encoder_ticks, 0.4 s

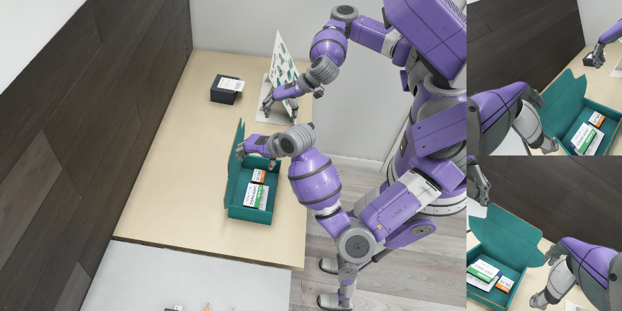R joints 97 46 -91 129 47 -84 92, 430 -89 284, 3 9 -100, 100 -8 3, 71, tips 15 4 125, 21 90 125, 4 89 125, -13 90 122. L joints 52 35 -22 116 51 -93 19, 478 143 314, 2 -11 -99, -91 41 -6, 70, tips 15 -5 125, 21 -89 126, 4 -90 125, -13 -90 122. Torso joints 523. Base. Camera 443 848 1147, 10 -64 -76, -99 -17 1
3156,2567,1017,3518,2585,1089,3100,71,15,4,125,21,90,125,4,89,125,-13,90,122,2641,2441,1802,3368,2631,994,2261,70,15,-5,125,21,-89,126,4,-90,125,-13,-90,122,523,0,0,2048

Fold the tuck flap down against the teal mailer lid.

3185,2490,1066,3299,2681,1253,2858,71,15,3,124,21,90,125,4,89,125,-13,90,122,2760,2332,1739,3147,2522,1040,2294,70,15,-4,125,21,-89,126,4,-90,125,-13,-90,122,524,0,0,2048
